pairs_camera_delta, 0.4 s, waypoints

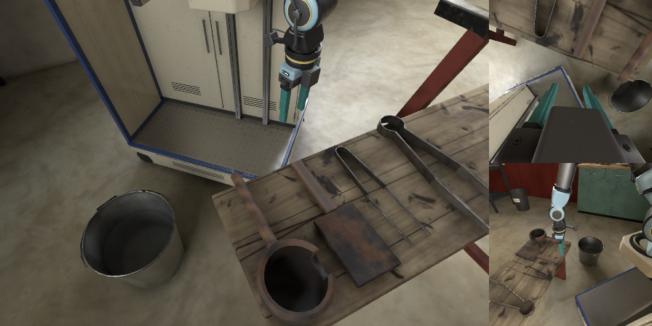R 116 -126 644, 2 58 82, -76 54 -36, 51. Camera 1090, -5 -62 -79

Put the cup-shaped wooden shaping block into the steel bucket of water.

position x=-89 y=+116 z=-42 rotation rx=+1.2 ry=+6.1 rz=+9.0
